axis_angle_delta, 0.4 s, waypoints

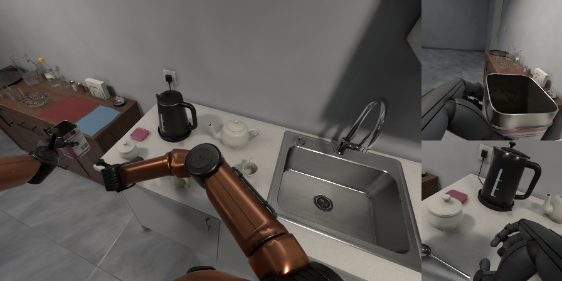R 635 77 93, 41 28 -87, 55 -83 -1, 13, tips 14 22 91, 14 57 91, 5 36 63, -9 34 56. L 719 264 243, 68 -47 -57, -57 -82 1, 68, tips 12 5 105, 18 -75 106, 3 -76 106, -11 -74 102. Camera 56 -30 778, 64 -26 -72, -37 -93 0

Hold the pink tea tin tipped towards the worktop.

right position: 2.8 2.2 -8.5; rotation: 0.09 -0.21 0.97 1.4; gripper: 1.3; thumb: 0.0 0.0 0.0; index: -0.1 0.0 0.0; middle: 0.0 0.0 0.0; ring: 0.0 0.0 0.0
left position: 0.0 0.0 0.1; rotation: -0.75 -0.65 -0.11 0.1; gripper: 5.3; thumb: 0.2 -4.2 -0.1; index: -0.1 2.8 -0.4; middle: 0.0 1.6 -0.2; ring: 0.1 0.7 0.0
